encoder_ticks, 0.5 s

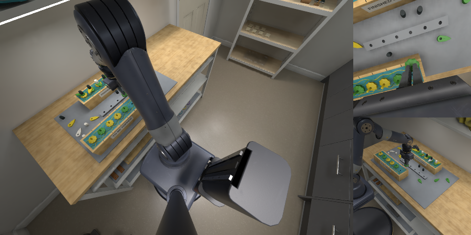R joints 13 31 88 0 61 -12, 492 -98 139, 0 0 -100, -1 -100 0, 7. Torso joints 528. Base. Camera -22 100 674, 27 -39 -88, -82 -57 0
2193,2400,3047,2046,2743,1910,7,528,0,0,2048

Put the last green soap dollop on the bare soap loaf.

2194,2328,3175,2050,2693,1902,6,528,0,0,2048
